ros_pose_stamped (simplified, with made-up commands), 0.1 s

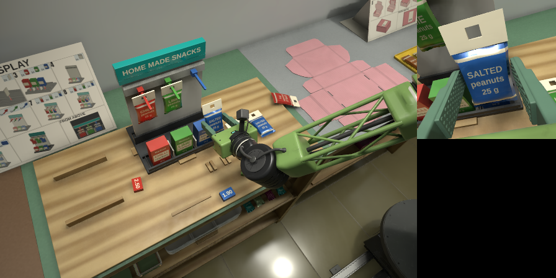R 1125 54 173, 62 -71 -34, -75 -66 0, 59. Base. Camera 1066 561 806, 8 -57 -82, -98 -21 5
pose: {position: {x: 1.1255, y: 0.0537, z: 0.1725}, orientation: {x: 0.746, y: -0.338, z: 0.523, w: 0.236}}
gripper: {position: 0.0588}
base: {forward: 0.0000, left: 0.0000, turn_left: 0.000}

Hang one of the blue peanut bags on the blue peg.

pose: {position: {x: 1.1353, y: 0.0531, z: 0.1806}, orientation: {x: 0.724, y: -0.328, z: 0.553, w: 0.250}}
gripper: {position: 0.0528}
base: {forward: 0.0001, left: 0.0000, turn_left: 0.000}
